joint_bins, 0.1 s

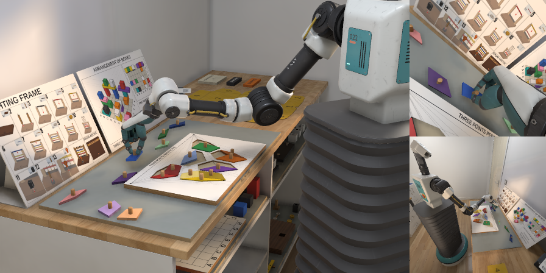R joints 19 26 81 2 -72 40, 518 -482 933, 0 0 -100, 74 -67 0, 0, tips 15 36 124, 16 58 125, 6 43 67, -10 40 59, -21 40 54. Torso joints 452. Base. Camera 991 1062 1567, -40 -85 -34, -91 42 0

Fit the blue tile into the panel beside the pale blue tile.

119 139 140 151 131 108 0 128 128 128 128 128 128 128 128 128 128 128 128 128 128 128 128 128 128 128
